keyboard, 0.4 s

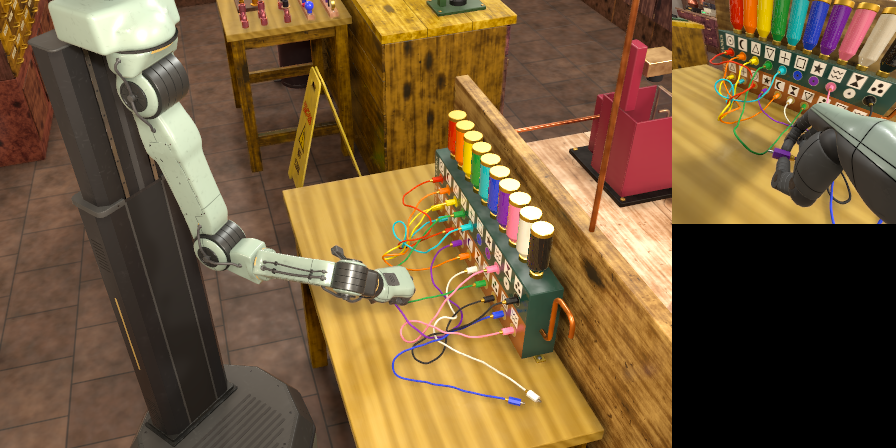R 48 1240 1307, -11 92 38, 93 -4 35, 1, tips 23 41 127, 26 68 130, 8 54 76, -14 52 67. Base. Camera 1331, -4 61 79, 100 6 0

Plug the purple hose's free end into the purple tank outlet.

> d29 r17 w19 e16 x1
